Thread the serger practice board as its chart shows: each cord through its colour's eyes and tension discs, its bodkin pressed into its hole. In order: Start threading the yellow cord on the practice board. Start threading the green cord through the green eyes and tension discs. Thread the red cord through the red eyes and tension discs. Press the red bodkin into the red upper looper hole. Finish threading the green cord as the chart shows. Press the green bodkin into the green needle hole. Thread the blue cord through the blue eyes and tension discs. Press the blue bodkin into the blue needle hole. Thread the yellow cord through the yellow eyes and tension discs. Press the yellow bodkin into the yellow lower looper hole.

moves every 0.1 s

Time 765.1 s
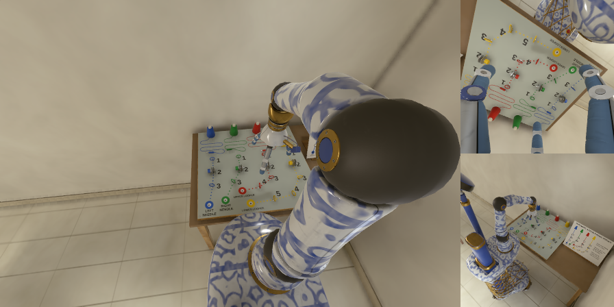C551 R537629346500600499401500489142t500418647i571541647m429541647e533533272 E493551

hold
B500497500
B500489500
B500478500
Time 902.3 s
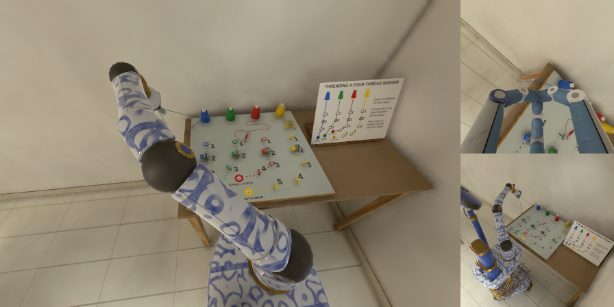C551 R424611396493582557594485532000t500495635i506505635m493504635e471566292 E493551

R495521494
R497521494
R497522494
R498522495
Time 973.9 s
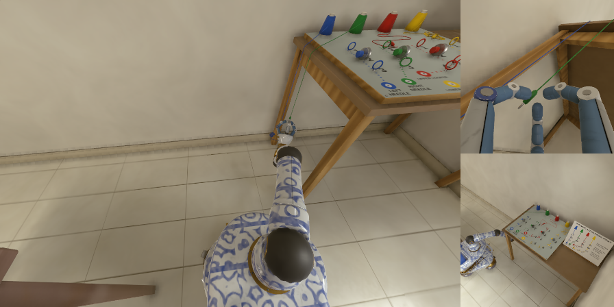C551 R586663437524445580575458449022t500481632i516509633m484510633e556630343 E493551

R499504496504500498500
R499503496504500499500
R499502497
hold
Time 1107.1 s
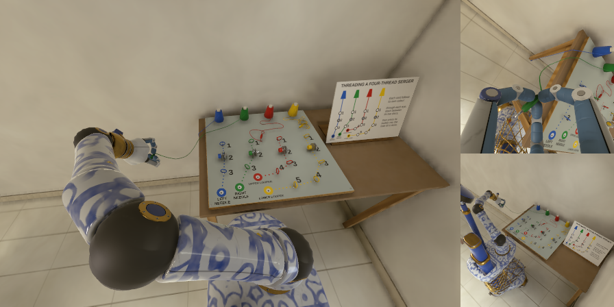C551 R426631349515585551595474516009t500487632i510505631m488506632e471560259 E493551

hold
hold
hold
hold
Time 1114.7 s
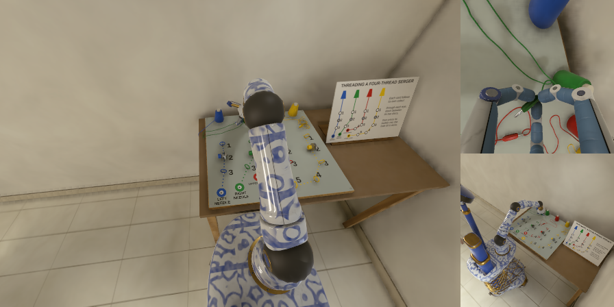C551 R519653423489593535570481569009t500487632i509505630m488506631e519563326 E493551

R507521482495502498500
R508517479494502498500
R508512479493502498500i498498498m504496498
R507507480492502498500
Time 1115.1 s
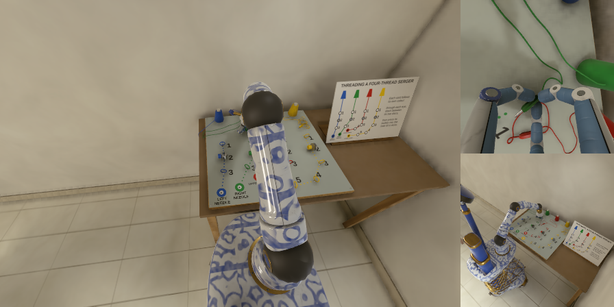C551 R522660414493596527571486569009t500487632i510505630m488506632e518562326 E493551

R505503481493501498500
R505502483494501498500t500504498i497498498m505496497
R504501487494501499500
R503500490496501499500
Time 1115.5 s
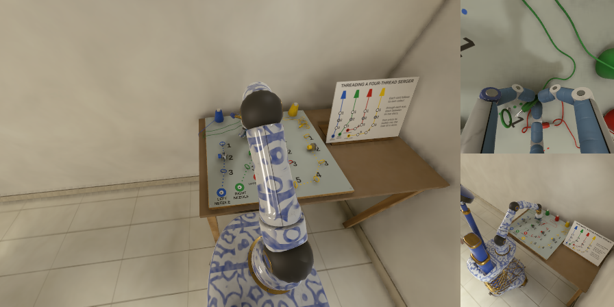C551 R524661407495598519572491569009t500487632i510505631m488506632e517561325 E493551

R502500494498500499500
hold
R500500500499500500500
R500499500
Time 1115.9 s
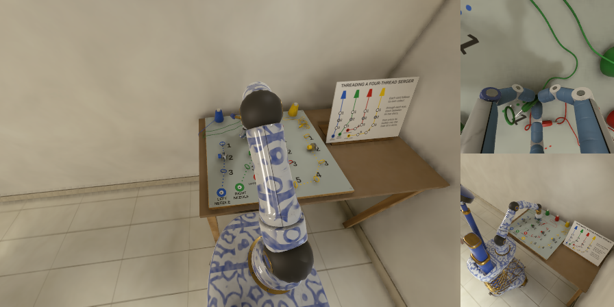C551 R524661406496598517572491569009t500487632i510505631m488506632e517561324 E493551

hold
hold
R502502497
R503504494501501500500
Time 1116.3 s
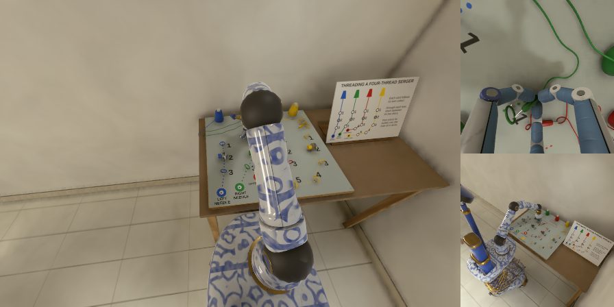C551 R525662405496598517572491569009t500487632i510505631m488506632e517561324 E493551

R504504492501503500500
R503503491502504500500
R503501490502504500500
R502499490502504501500
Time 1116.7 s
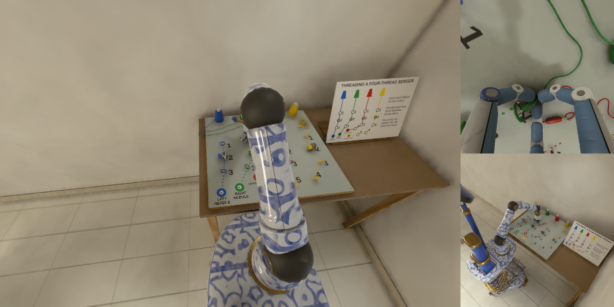C551 R526662401496598521576489564009t500487632i510505631m488506632e517558321 E493551

R502499491502504501500
R502499492501503500500
R501499495
hold
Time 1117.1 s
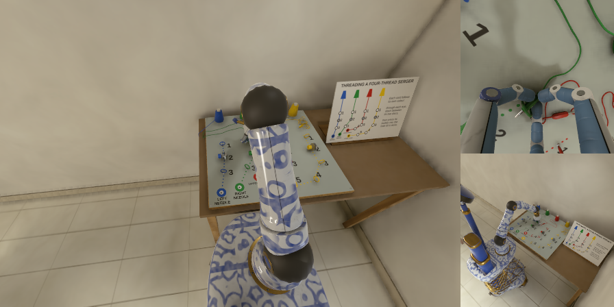C551 R527662399497597522578489561009t500487632i510505631m488506632e517555319 E493551

R500500501t500503498i498499498m503496498
R500500502
R500501502
R500502501
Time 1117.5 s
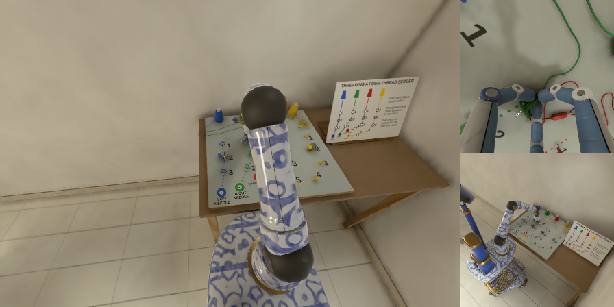C551 R526663399497598522578489561009t500487632i510505631m488506632e517556319 E493551

R500502500
R500502500
R500502500
R500502500
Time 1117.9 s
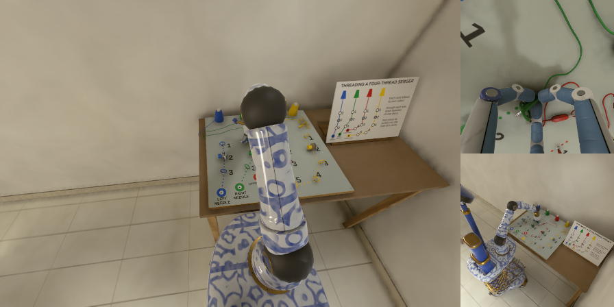C551 R526664399497598522578489561009t500487632i510505631m488506632e517556320 E493551

hold
hold
hold
hold
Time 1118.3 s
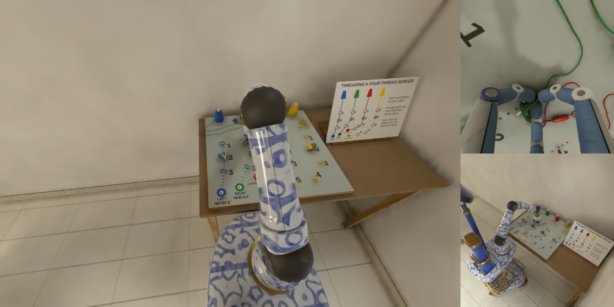C551 R526664399497598522578489561009t500487632i510505631m488506632e517557320 E493551

hold
R500500500
R500501500
hold
